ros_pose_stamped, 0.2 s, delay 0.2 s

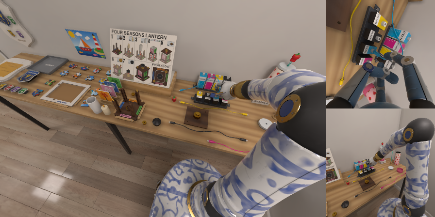R 578 -3 138, 66 21 -72, 75 -10 66, 26, tips 0 29 102, 15 9 146, -15 9 146. Base. Camera 12 171 629, 59 16 -79, 27 -96 0
pose: {position: {x: 0.5775, y: -0.0029, z: 0.1381}, orientation: {x: 0.663, y: 0.650, z: 0.333, w: 0.168}}
gripper: {position: 0.0263}
thumb: {thumb_x: 0.0000, thumb_y: 0.0288, thumb_z: 0.1023}
index: {index_x: 0.0153, index_y: 0.0087, index_z: 0.1462}
middle: {middle_x: -0.0147, middle_y: 0.0088, middle_z: 0.1459}
base: {forward: 0.0000, left: 0.0000, turn_left: 0.000}

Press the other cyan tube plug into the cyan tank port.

pose: {position: {x: 0.5749, y: 0.0460, z: 0.1396}, orientation: {x: 0.796, y: 0.526, z: 0.299, w: 0.020}}
thumb: {thumb_x: 0.0000, thumb_y: 0.0289, thumb_z: 0.1022}
index: {index_x: 0.0160, index_y: 0.0086, index_z: 0.1463}
middle: {middle_x: -0.0146, middle_y: 0.0088, middle_z: 0.1459}
base: {forward: 0.0000, left: -0.0001, turn_left: 0.000}
